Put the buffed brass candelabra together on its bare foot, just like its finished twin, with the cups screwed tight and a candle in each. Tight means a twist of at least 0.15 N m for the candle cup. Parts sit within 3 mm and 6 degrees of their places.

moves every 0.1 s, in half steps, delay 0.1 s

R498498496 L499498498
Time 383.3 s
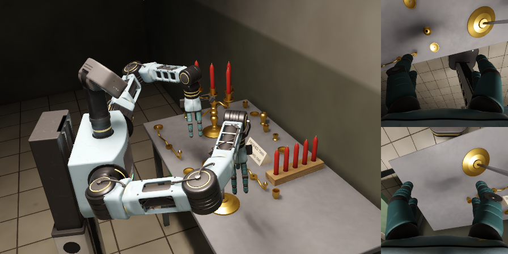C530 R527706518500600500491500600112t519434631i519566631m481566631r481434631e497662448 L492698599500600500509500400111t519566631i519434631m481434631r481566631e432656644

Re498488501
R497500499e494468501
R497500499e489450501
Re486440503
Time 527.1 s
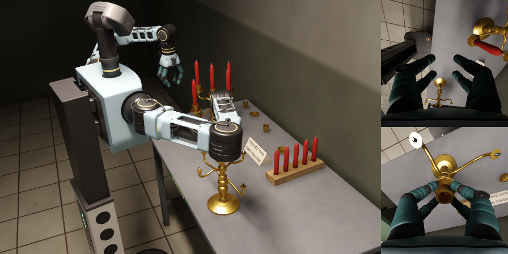C530 R517705556500600500479500598021t519481631i519518631m481519631r481481632e515645480 L469672656500600500586500552032t518524631i519476631m481476631r481524631e401629688

R497498499500348500500
R497498499500350500500
R499500498499350498500
R500500500499350498500e504496503
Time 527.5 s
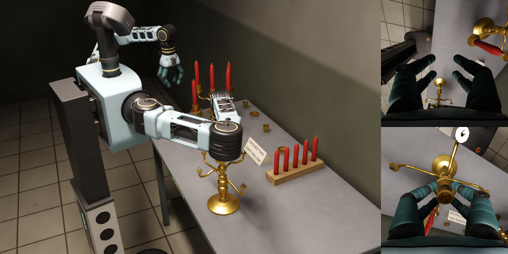C530 R517705556500600500415500553021t519481631i519518631m481519631r481481632e515644480 L469672656500600500586500552032t518524631i519476631m481476631r481524631e401629688

R500500500500348500500
R497498499500348500500
R497498499500348500500
R497498499502348499500
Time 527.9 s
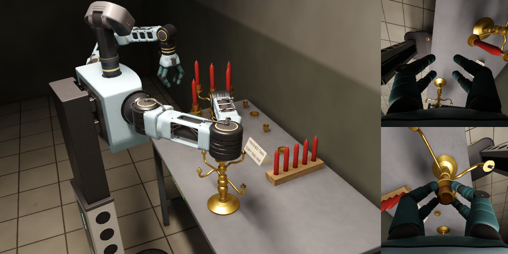C530 R517705556500600500403500476021t519481631i519518631m481519631r481481632e516644480 L469672656500600500586500552032t518524631i519476631m481476631r481524631e401629688

R497500499500348500500
R497500499500348500500e503496501
R499500498500356500500
R499498498502392499500
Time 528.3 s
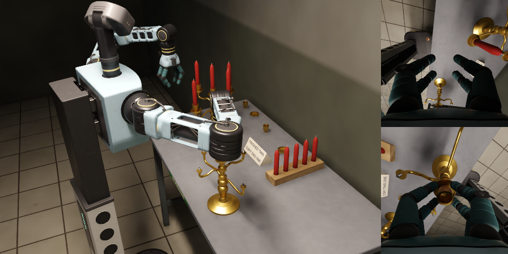C530 R517705556500600500449500414021t519481631i519518631m481519631r481481632e516644480 L469673656500600500586500552032t518524631i519476631m481476631r481524631e401629688

hold
hold
hold
R497500499500498500500
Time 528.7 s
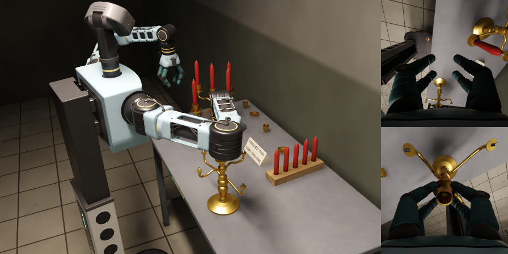C530 R517705556500600500484500401021t519481631i519518631m481519631r481481632e515644480 L469672656500600500586500552032t518524631i519476631m481476631r481524631e401629688

hold
Rt500505500i500495500m500495500r500506499
R497500499500502500500
R499498498500504500500t500505500i500495500r500506500
R499498498500508500500t500505500i500495500m500495500r500505500
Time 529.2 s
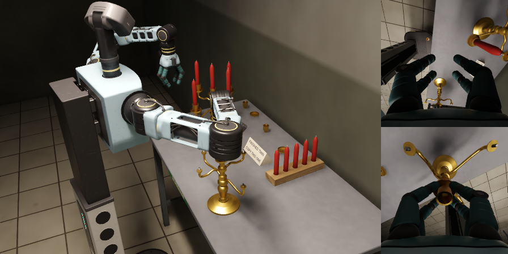C530 R517705556500600500484500401013t519485631i519515631m481515631r481486631e515644480 L469672656500600500586500552032t518524631i519476631m481476631r481524631e401629688

R499498498500510500500t500505500i500495500r500499500
R499500498500516500500t500505500i500495500m500495500r500499500
R499500498500526500500t500505500i500495500m500501500
R500500500500562500500t500503500i500495500m500501500
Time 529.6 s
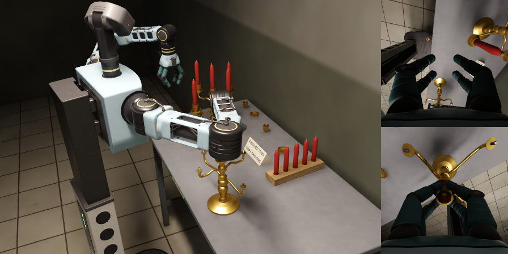C530 R517705556500600500478500402002t519491631i519509631m481512631r481486631e515644480 L469672656500600500586500552032t518524631i519476631m481476631r481524631e401629688

R498500501500600500500t500502499i500497499m500495499r500505499
R498500501500630500500t500506496i500491495m500487495r500512495e503500505
R497498499500644500500t500510494i500485491m500479491r500518492
R499498498500650500500t500511494i500483490m500479489r500518491
